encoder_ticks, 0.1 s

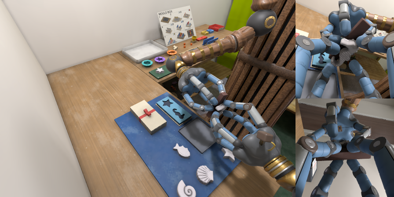R joints -94 24 123 88 64 -102 -71, 537 39 1047, 22 97 -3, 57 -10 82, 24, tips 0 -22 177, 22 -3 177, -2 21 178, -22 3 177. L joints 19 13 -9 60 85 -112 52, 541 75 1024, -21 -98 0, -31 7 95, 67, tips 0 43 179, 26 0 173, 0 -44 179, -26 0 173. Torso joints 644. Base. Camera 934 208 1418, -41 -61 -68, -81 58 -3
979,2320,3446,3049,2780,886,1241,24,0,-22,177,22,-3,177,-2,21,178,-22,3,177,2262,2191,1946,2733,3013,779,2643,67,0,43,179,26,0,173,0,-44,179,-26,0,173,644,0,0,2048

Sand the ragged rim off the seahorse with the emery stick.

989,2315,3434,3030,2784,891,1231,10,-2,-13,172,9,10,170,9,6,169,-8,-9,169,2259,2191,1944,2732,3013,781,2643,52,0,29,174,26,0,173,1,-25,172,-26,0,173,644,0,0,2048
